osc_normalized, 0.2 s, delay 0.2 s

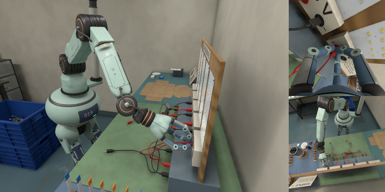R 721 -71 173, 82 34 -47, 55 -71 45, 6, tips 0 -14 145, 3 2 141, -13 9 146. Base. Camera 860 -543 556, -52 75 -40, 82 57 -1

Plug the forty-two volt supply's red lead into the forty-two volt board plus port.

[-0.081, -0.020, 0.032, -0.006, 0.018, -0.217, 0.60, 0.000, 0.007, 0.004, 0.011, 0.006, 0.008, 0.005, -0.007, -0.001, 0.000, 0.000, 0.000]
